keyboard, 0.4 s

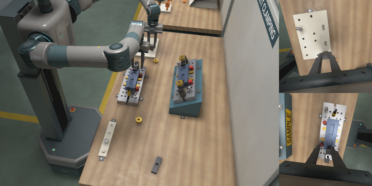R -4 961 1146, 0 100 0, -98 0 18, 44. L 91 1000 1403, 0 100 1, 99 0 -16, 27. Base. Camera 1936, 1 72 69, 100 -1 0

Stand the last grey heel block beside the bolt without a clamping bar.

R> d14 f10 s89 e2 L> a28 r27 s83 x10
